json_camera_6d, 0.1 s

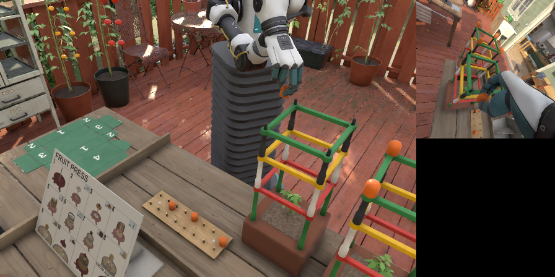R 205 -133 818, 0 80 59, 34 56 -76, 15, tips 14 31 124, 24 61 126, 6 61 125, -10 43 56, -22 41 51. Base. Camera 869, 0 -81 -59
{"arm": {"position": [0.205, -0.133, 0.818], "rotation": [0.940, -0.202, 0.275, 0.341, 0.559, -0.756], "gripper": 0.015, "thumb": [0.014, 0.031, 0.124], "index": [0.024, 0.061, 0.126], "middle": [0.006, 0.061, 0.125], "ring": [-0.010, 0.043, 0.056], "little": [-0.022, 0.041, 0.051]}, "base": [0.000, 0.000, 0.000]}

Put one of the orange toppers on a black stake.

{"arm": {"position": [0.236, -0.142, 0.807], "rotation": [0.940, -0.202, 0.274, 0.340, 0.557, -0.757], "gripper": 0.000, "thumb": [0.016, 0.049, 0.118], "index": [0.022, 0.051, 0.123], "middle": [0.006, 0.054, 0.122], "ring": [-0.010, 0.043, 0.055], "little": [-0.021, 0.041, 0.051]}, "base": [0.000, 0.000, 0.000]}
